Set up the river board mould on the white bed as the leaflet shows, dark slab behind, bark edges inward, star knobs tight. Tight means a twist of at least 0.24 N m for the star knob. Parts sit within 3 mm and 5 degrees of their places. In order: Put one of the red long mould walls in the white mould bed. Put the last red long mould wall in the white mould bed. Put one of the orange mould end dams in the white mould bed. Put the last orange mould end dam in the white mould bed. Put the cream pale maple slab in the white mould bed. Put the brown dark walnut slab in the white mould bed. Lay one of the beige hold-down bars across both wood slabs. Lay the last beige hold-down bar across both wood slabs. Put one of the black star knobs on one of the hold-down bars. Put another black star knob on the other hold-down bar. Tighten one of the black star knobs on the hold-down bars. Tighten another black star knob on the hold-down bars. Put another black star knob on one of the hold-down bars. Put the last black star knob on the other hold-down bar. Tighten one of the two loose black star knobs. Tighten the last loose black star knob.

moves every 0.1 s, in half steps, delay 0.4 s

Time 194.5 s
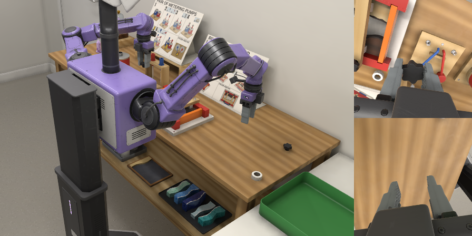C531 R577694584500600500449500414046e535605517 L463694703500600500422500562033e385657690

B500500533
R501500497 L504500498 B500500523
R501500497 B500500513
R501500497 L504500498
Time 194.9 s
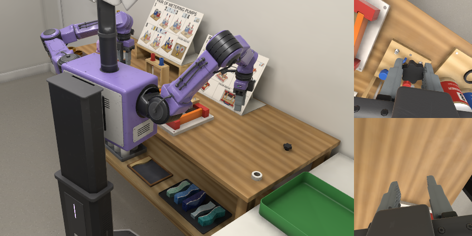C531 R572694607500600500463500407046e541605534 L440694705500600500412500548033e364657679

R503500497
hold
hold
hold
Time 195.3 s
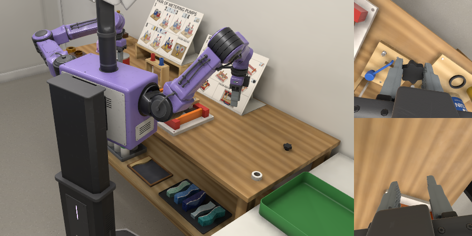C531 R569694614500600500469500405046e543605542 L432694705500600500410499543033e356657674

hold
R525512492500494500510
R554524483500488500500
R592542471500478500500e550544489
R621554463500470500500e564562486
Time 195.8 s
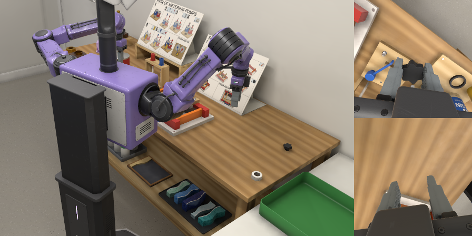C531 R570694614500600500469500405046e543605542 L432694705499600500410499543033e357657674

R642564456500466500500e571574487
R651568452499464498500e570582491
R655570451499462498500e566586497
R655570451499462498500e563590504
